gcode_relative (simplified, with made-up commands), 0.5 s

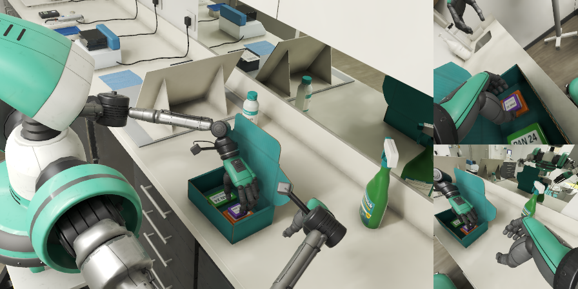R 469 -286 208, -8 47 -88, 94 32 8, 47, tips 15 16 124, 21 78 125, 4 78 125, -13 79 122, -27 80 110. L 493 -37 68, -2 -8 -100, -3 100 -8, 55, tips 15 -12 124, 21 -82 125, 3 -82 125, -13 -83 122, -27 -84 109. Base. Camera -128 -782 956, 48 66 -58, 83 -56 5

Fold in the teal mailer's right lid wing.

T1 G91 G1 X70.4 Y70.9 Z-2.5 A21.2 B10.7 C-7.6 S47.1
T2 G91 G1 X-7.8 Y14.8 Z93.7 A-0.8 B2.7 C12.8 S31.6
T2 M100 (thumb) 0.5 -13.4 -0.4
T2 M100 (index) 0.0 12.1 0.0
T2 M100 (middle) 0.6 11.5 0.1
T2 M100 (ring) 0.0 13.2 0.1
T2 M100 (little) 0.1 12.3 0.1
